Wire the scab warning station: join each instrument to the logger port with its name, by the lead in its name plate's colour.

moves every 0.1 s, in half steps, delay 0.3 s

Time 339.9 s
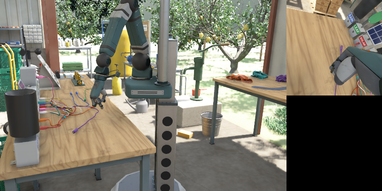C515 R448600562519595527446533423000t521544584i517550625m506544575e481470615

Rt498472500
Rt500488498
hold
hold
R488506485498488506500t500512501i500489501
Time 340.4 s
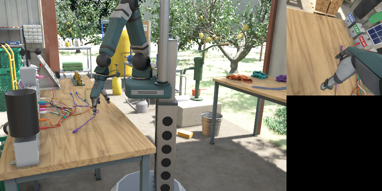C515 R448600562519595527446533423067t515492624i515604624m506544575e481470615

R476510470498478511500t500511501
R467516459497470515500t500512500i500486498
R463516457496468517500t500509495i500487489
R463518457495468518500t500511489i501486483
R463518457495468518500t500512484i501489486
R465518455496468521500t500510487i501490493
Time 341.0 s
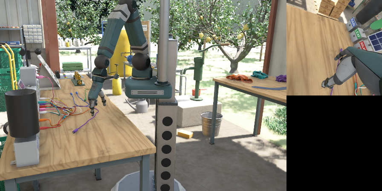C515 R444602557510596527454529416053t516500624i515592625m506544575e479471611

R465518455496468521500t501513492i501490498
R463520457497468522500t501511497i501494500
R465520458497468522500t501506499i501495500
R465518458497470522500t500501499
R468518460499472521500
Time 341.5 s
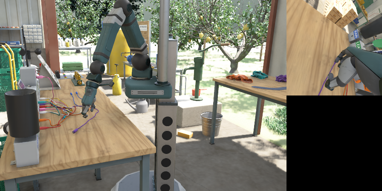C515 R434606546486596524476520405025t516518608i517572608m506544575e473477603

R472516465500476519500t500502500
R476514470499478516500t501503500
R480510475500482514500t500501500i500497499m500500499
R486508481500486512500t500502500i500499500
R492506490
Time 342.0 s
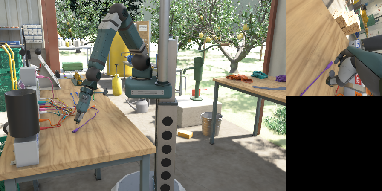C515 R424611535463591517497517401016t517524606i518567608m506544575e468483595

Ri500501500
R500500500m500500501
hold
hold
hold
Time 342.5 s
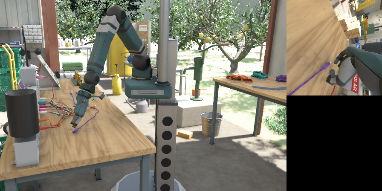C515 R421613531454588513506517402013t517527607i518566608m506543574e466486592

hold
R499500504493510496500
R500500507488520492500
R501500510484528487500
R500500507483530486500
R500500507481532485500
R499500509481530485500
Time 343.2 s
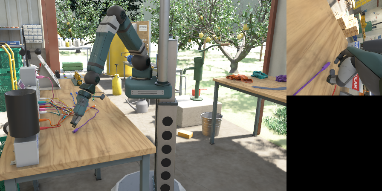C515 R421613532458590512500513401013t517527607i518567608m506543575e466485592

R501498510481530485500
R501498510481530485500
R499498509479530484500
R497498508479530484500
R499498509479528484500
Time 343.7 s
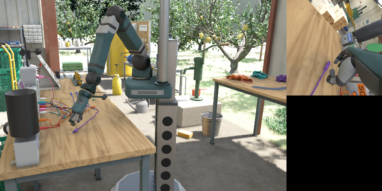C515 R422613534472596506474499404013t517527607i518567608m506543575e465485594

R499498509479528484500
R499500509479528484500
R497500508479528484500
R497502508479528484500
R497502508478528483500
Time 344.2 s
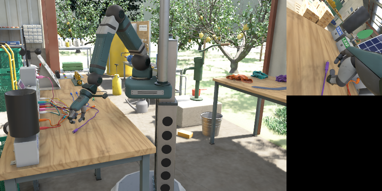C515 R422613535486599494449488415013t517527607i518567608m506543575e464484595

R497502508478528483500
R496502509478528483500
R498502511477526485500
R496502509477526485500
R496504509478526483500
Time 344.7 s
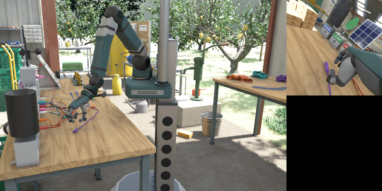C515 R422613536497597477427482434013t517527607i518567608m506543575e463485595

R496504509478526483500
R497502512475526484500
R497502512475526484500
R497504512476524482500
R497504512476524482500
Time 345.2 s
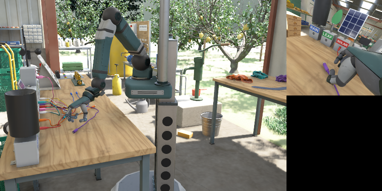C515 R422613538503591458412483457013t517527607i518567608m506543575e460487594

R496502514475524484500
R496500517477522485500
R496500514478520486500
R498498511482518488500
R499500509485514490500
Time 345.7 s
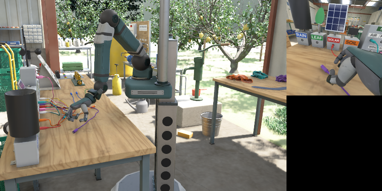C515 R421614540505579438402491480013t517527607i518567608m506543575e457490593

R499500509488510492500
R498500506493506496500
hold
hold
hold
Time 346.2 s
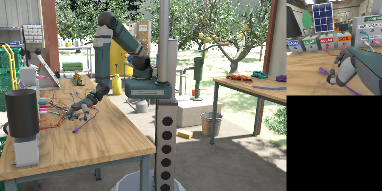C515 R421613542503568426400499495013t517527607i518567608m506543575e454493592

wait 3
R501506479500496500500
R505514460500494500500
R506520447500492500500
R505522448500492500500
R505526460500494500500
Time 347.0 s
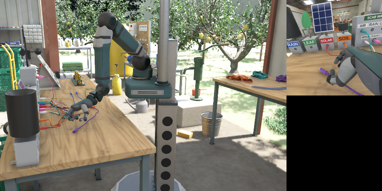C515 R420614540504567426400500494013t517527607i518567608m506543575e454493592

R504530476500496500500
R502530489
R499524497
R500514500
hold
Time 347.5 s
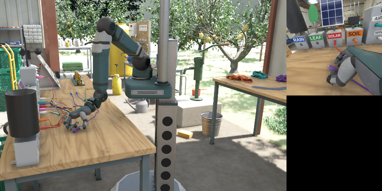C515 R422620530508567426401500489013t517527607i518567608m506543575e454500585

hold
Rt500505500i500495500
hold
Ri500495500
Ri501495500
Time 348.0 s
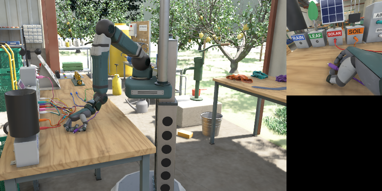C515 R422623530508567426401500489012t518528606i518567608m506543575e453503583

hold
Rt499499500i500495500
Rt500499499i500499499m500500499
Rt500502498i500498498m500500497
Rt500504498i500497498
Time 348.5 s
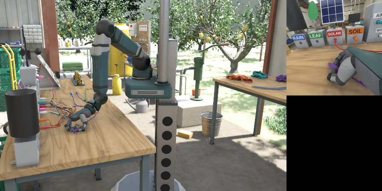C515 R422623530508567426401500489005t518532606i519560608m506543575e453503583

Rm500500497
Rt500505499i501496499m500500497
Ri501495498m500500497
Rm500500497
R500498500t500507497i501493497m500500497
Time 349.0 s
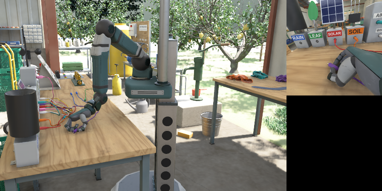C515 R422623530508567426401500489004t518533606i518559607m506544572e453503583

R500476500t501517491i503485491m500500497
R499452502t503526482i505478483m500500497
R491426513502502501500t503522486i505480485m500500497
R480410530501506503500t502520488i504481487m500500497
R468406549502510504500t502516491i504484490m500500497
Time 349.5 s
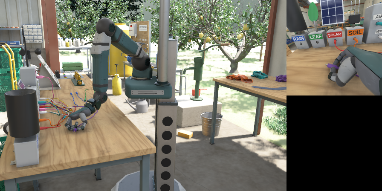C515 R421620530508567426401500489001t518535606i519557607m506545567e453501584

R466412564503512507500t502513493i503486492m500500497
R462420573503514507500t502516490i504483489
R459428578503516507500t502519488i504481486
R448440580506518506500t503522486i505479484
R438452581506518506500t504524483i506476481
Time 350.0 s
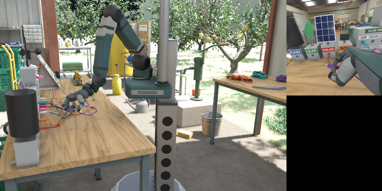C515 R415598541501568427400496496001t518535606i518557608m506545563e461483600

R426466581507520504500t504527480i506474478m500500501
R417476580507522504500t504528479i507474477
R413486579507522504500
R412494581507522504500
R412498584505522503500
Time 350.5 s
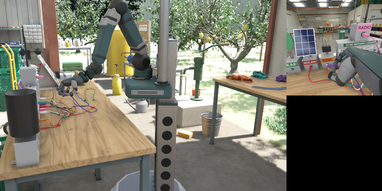C515 R400585561486571431401492512001t518535606i518557608m506545562e467473617

R416500586506522502500
R419500588506520502500
R423500593506520502500
R428502596506520502500
R433500600506520502500t504529477i507472476
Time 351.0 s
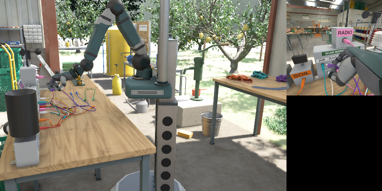C515 R378584581472574438405489529000t518536606i518558608m506545563e462474623

R438500603506520502500
R441500605506520502500
R447500607506520502500
R452500610507520500500t505529477i508471475
R457498613507520500500
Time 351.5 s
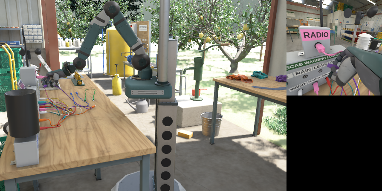C515 R361584605462576448411486544000t518536606i518558609m506545563e455476630

R462498614507520500500
R466500614506518502500
R470500616504520501500t504527479i507472477
R476500618506520499500t503525482i506474480m500500499
R478500619506518499500t503522485i505477483m500501499
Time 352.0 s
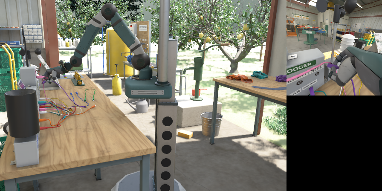C515 R349584633454579459420483557000t518536606i518558609m506545563e451479638

R476502618507518500500t502518489i504480487
R474508617506516499500t502518488
R472512616506516499500t503521486i505478484
R471514615506514499500t503524483i505476481
R467518612506514499500t504527480i506474478
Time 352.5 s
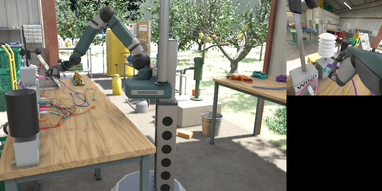C515 R342585662449580470430481568001t518536607i519557609m506546562e447482648

R464524610507512497500t505529478i507472476
R460532605506510499500t505530476i507471474m500499501
R457540603506510499500
R455548599506508499500
R455552595506508499500
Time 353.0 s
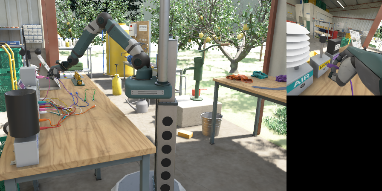C515 R333590689448583480437479575000t517536607i518557609m506546562e440490658

R459556593506508499500
R463558586506506499500
R464560567
R461556542504502501500
R461546515502498501500
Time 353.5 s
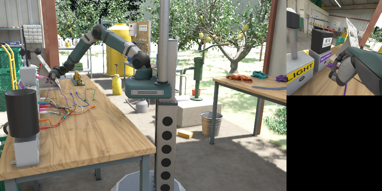C515 R322602714448584487442477578000t517536607i518558609m506545563e430508670

R468534498502498501500t505528477i507472475
R481518492t504525481i506474479m500501499
Rt504522485i505477483m500501498
Rt503519488i504480487
Rt503516490i504483489
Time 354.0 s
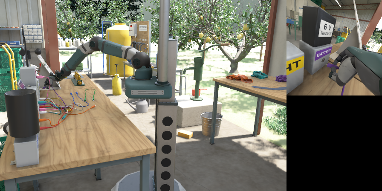C515 R313614720448585488442476578000t517536607i518558609m506545563e424527675

hold
Rm500500501
hold
hold
hold
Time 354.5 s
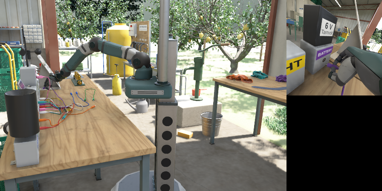C515 R313614720448585488442475578001t518536607i518557609m506546561e423528675

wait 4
R500500500490506501500
R500498500480512501500
R500498500476516501500
R500498500475516503500
R500498500477516502500
R500500500478514500500
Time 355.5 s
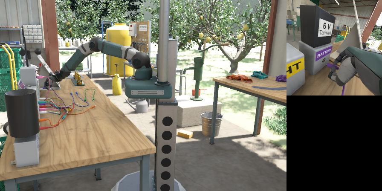C515 R313614720447583485446480582001t518536607i518557609m506546562e423528675

R500500500483512501500
R502500501487510501500
R502498501493506500500
R500498500
hold
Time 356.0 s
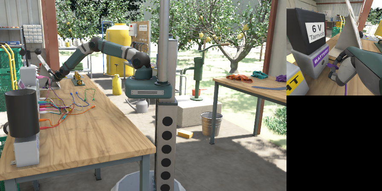C515 R312614719443579476457497590001t518536607i518557609m506546562e423528675

hold
hold
R498500499505498503500
R495500497507496507500
R493502496511496509500
R492502497509496508500
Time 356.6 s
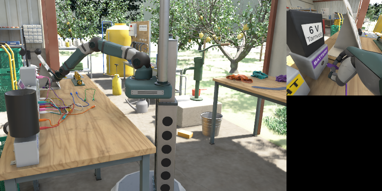C515 R312614720443578475459500591001t518536607i518557609m506546562e423528675

R492502497507496504500
R491500496
R492500495
R493500496
R492500497
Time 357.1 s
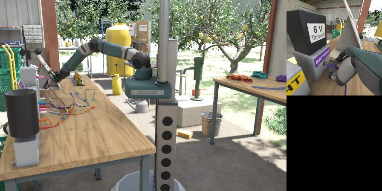C515 R311614719439576478457491590001t518536607i518557609m506546562e423529674

R492498497t502517490i504482488m500499501
hold
Rt503520487i505479485
Rt503523484i506477482
R498500496t503526482i506475480
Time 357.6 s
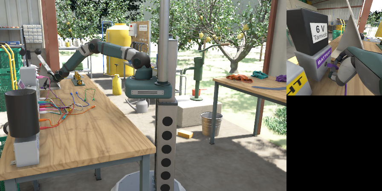C515 R309614719439576478456491589001t518536607i518557610m506545562e422530674

R499500494500498500500t504528479i507473477
Rt505530476i508471473
hold
R498500496
hold
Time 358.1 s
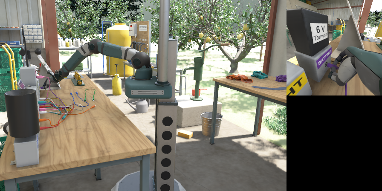C515 R309614719439576478456491589000t518536607i518557610m506545563e422531674

hold
hold
R494498494
R493496493
R489496491
R488498490
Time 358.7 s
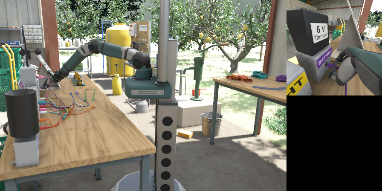C515 R309614719439576478456491589000t518537607i518558610m506545563e422531674

R486498489
R484498487502498501500
R484498487
R484498487
hold
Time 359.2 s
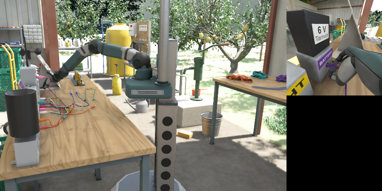C515 R308614718439576477456491589000t517537607i518558610m506545563e422531674

hold
R485498490503498499500
hold
Rt505525481i507473479
R490498493500498500500t502512493i503487493
R498498496500500500500t500499500i500501500
R499500497t500497500i499503500
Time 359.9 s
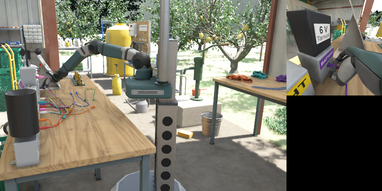C515 R307614718439576477455491589000t517537606i518559609m506545563e422532674

R502502501500500500500t501495500i498504499
R502502504t500492500i498507499m500499504
R504496505t500494501i499505499m500498507
R515482507500502500500i499502499m500499509
R527466510t500499500i500499499
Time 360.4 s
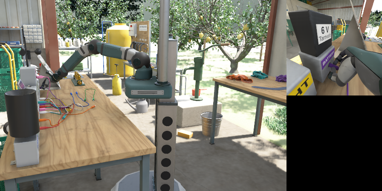C515 R307614717439576477456491589005t517534606i518562609m506545563e422532673

R542446498501502498500m500501504
R552432479502498497500
R561426458501496496500m500500502
R566428445502494494500i500501500
R571434439502494494500
